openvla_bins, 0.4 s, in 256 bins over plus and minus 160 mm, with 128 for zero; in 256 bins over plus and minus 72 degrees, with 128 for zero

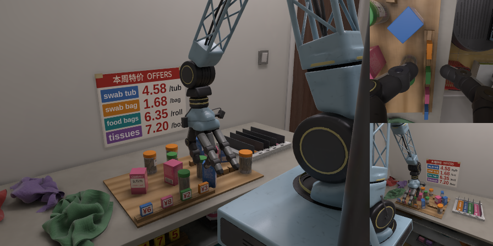R 56 120 881, 7 97 22, 54 16 -83, 32, tips 0 -32 176, 30 125 157, 0 23 178, -30 124 157. Camera 499, -4 -96 -28

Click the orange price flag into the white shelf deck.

129 140 132 128 128 128 42 128 128 128 128 128 127 128 127 128 128 129 128
